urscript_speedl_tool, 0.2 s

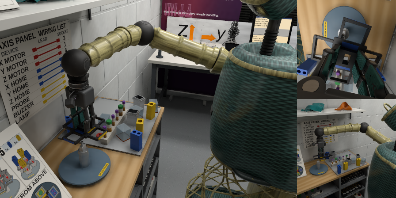R -217 483 692, 1 100 2, -89 0 46, 40. Camera 653, 2 48 88, 100 -3 0

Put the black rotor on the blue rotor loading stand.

speedl(in_tool([0.143, -0.070, -0.015, -0.03, 0.02, -0.60]), a=5)
rq_move(183)
